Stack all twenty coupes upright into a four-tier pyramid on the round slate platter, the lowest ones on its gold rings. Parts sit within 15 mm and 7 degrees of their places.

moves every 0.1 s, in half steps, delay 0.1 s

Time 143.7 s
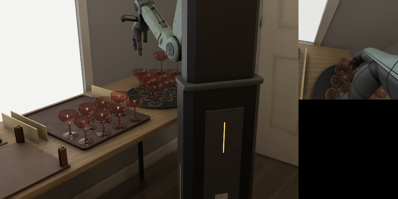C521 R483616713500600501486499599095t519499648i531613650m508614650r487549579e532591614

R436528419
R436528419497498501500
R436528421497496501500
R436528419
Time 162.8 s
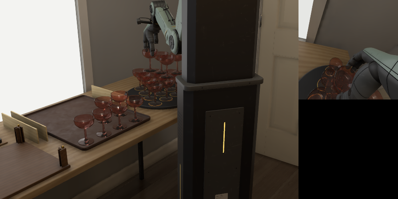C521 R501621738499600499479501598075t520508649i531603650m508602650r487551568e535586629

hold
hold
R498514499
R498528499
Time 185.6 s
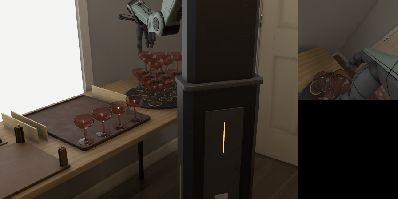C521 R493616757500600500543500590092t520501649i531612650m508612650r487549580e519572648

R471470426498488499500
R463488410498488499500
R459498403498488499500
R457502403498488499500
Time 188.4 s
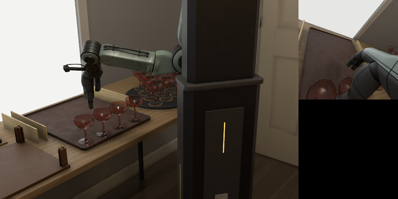C521 R436643617500600501480499598096t520498649i531613650m508614650r487549580e533594590

R483530461498492499500
R490522480497496501500
R496512494
hold
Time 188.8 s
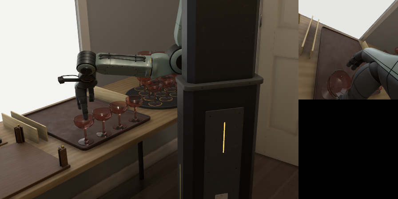C521 R432650607500600501474500597096t520498649i531613650m508614650r487549580e530593588

hold
hold
R500516500t500501500i500499500m500498500
R500532500t500502500m500499500
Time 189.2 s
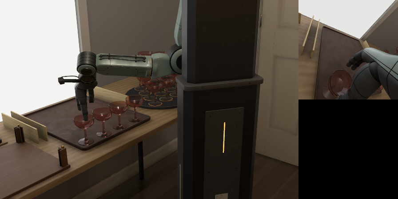C521 R432650607500600500474500597096t520498649i531613650m508614650r487549580e530593589

R500534500t500506501i499497500m500497500r500500498
R500524500t500502500i500498500r500499500
R500514500t500503500i500495500m500495500
R500508500i500495500m500495500r500500501
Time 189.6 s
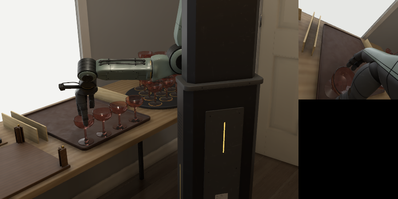C521 R432657607500600500474500597089t520502649i531611650m508611650r487548579e530593588

Rt500502499i500495500m500495500
R500502500t500503500i500495500m500495500
Rt500504500i500495500m500495500
R500502500t499505500i500495500m500495500
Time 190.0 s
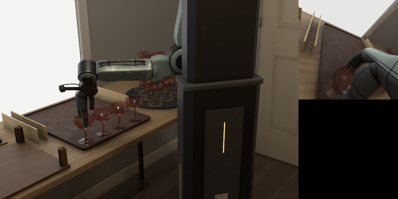C521 R432658607500600500474500597081t520505649i531605650m508605650r487549580e529593588

Rt500499500i500501500m500495500
R501502498t500503500i500499500m500499500
Rt501508500i500496500m500497499r500500497
R502502501t501514500i499493500m500496499r500500496
Rm500494499
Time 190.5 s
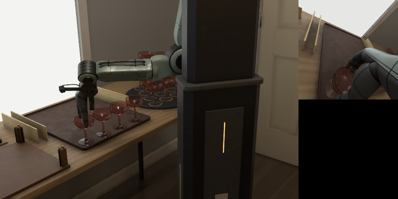C521 R432658607500600500474500597078t520506649i531603650m508602650r487549579e529593588

Rt500514500i499492500m500493500r500500497
R500498500m500492500r500500497
R500490500r500500497
R500478500m500493499r500500497
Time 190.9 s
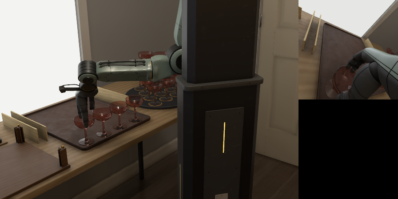C521 R432658607500600500474500597076t520507649i531602650m508602650r487549575e530593588

R500456500r500501497
R500436500
R500416500r500501497
R500404500
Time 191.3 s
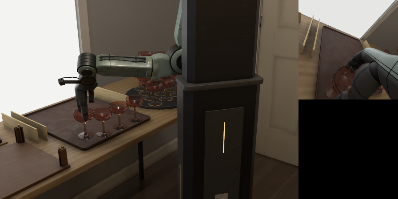C521 R432647607500600500474500597076t520507649i531602650m508601650r487550571e530593589

R504402506r500501497
R509408518501502498500
R521420534
R532436548500502500500
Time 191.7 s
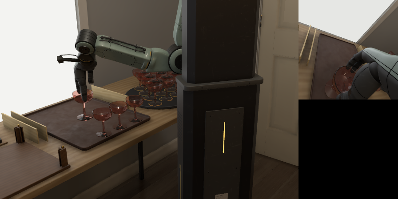C521 R433629609500600500475500597076t520507649i531602650m508601650r487551568e528593589

R544452565500502500500
R554464578
R556470584500502500500
R557472586
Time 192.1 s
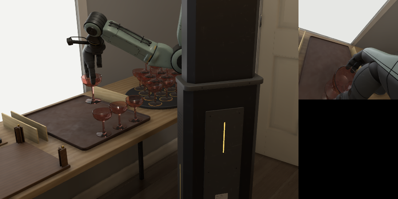C521 R443617623500600499476500597076t520507649i531602650m508601650r487551567e533594591

R558472587503502499500
R559474585
R557472586503502499500
R558472587
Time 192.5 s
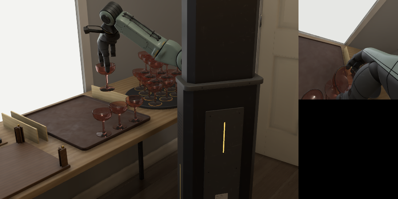C521 R455611642500600499477501597076t520507649i531602650m508601650r487551567e540595592

R558472587503504499500
R557474586
R557472586
R557472586
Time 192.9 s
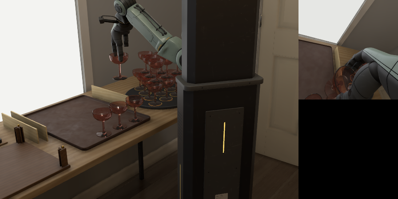C521 R468605661500600499478500598076t520507649i531602650m508601650r487551567e540594594

R557472586500502500500
R558472587
R558472587503504499500
R558474587
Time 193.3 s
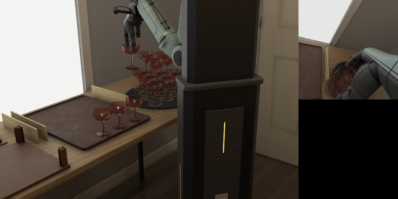C521 R481599681499600499479501598076t520507649i531602650m508601650r487551567e537594601

R558478587
R558482587
R558484587503502499500
R558488587503504499500
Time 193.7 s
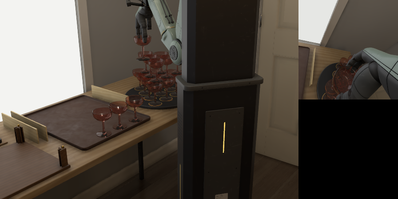C521 R494594700500600499480501598076t520507649i531602650m508601650r487551567e535592613

R558490587
R559492590
R559492590500502500500
R558494587
